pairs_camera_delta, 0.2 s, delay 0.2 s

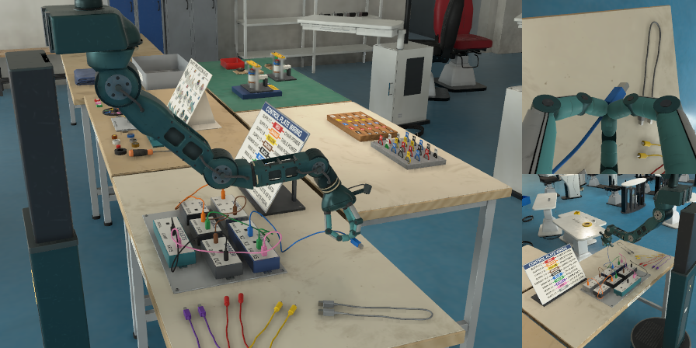R 253 183 1728, 32 94 -11, -45 5 -89, 2, tips 0 -10 136, 6 3 134, -9 5 137. Base. Camera 1744, 0 -93 -37

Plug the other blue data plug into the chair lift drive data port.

position x=-12 y=-9 z=+26 rotation rx=-14.1 ry=-26.7 rz=-7.0 grip=-2 thumb thumb_x=+0 thumb_y=+5 thumb_z=-3 index index_x=-2 index_y=-1 index_z=-1 middle middle_x=+6 middle_y=-3 middle_z=-4 | base forward=+0 left=+0 turn_left=+0.0
